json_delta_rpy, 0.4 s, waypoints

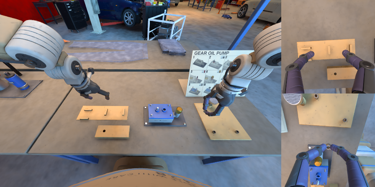R 347 -316 128, 1 -1 -100, -100 -2 -1, 8, tips 0 -12 146, 0 12 147. L 410 216 143, 31 0 -95, -2 -100 -1, 72, tips 0 45 146, 0 -44 147. Base. Head 0 48. Camera 106 0 517, 67 0 -75, 0 -100 0

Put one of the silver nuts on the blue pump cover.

{"right": {"position": {"x": 19.3, "y": 70.9, "z": 1.3}, "rotation": {"roll": 0.4, "pitch": 0.5, "yaw": 44.1}, "grip": 0.00, "thumb": {"thumb_x": 0.0, "thumb_y": 11.6, "thumb_z": -4.9}, "index": {"index_x": 0.0, "index_y": -16.0, "index_z": -7.2}}, "left": {"position": {"x": 0.4, "y": 0.0, "z": 0.1}, "rotation": {"roll": -0.1, "pitch": 0.0, "yaw": 0.0}, "thumb": {"thumb_x": 0.0, "thumb_y": -0.1, "thumb_z": 0.0}, "index": {"index_x": 0.0, "index_y": 0.1, "index_z": 0.0}}, "base": {"forward": 0.1, "left": 0.2, "turn_left": 0.0}}
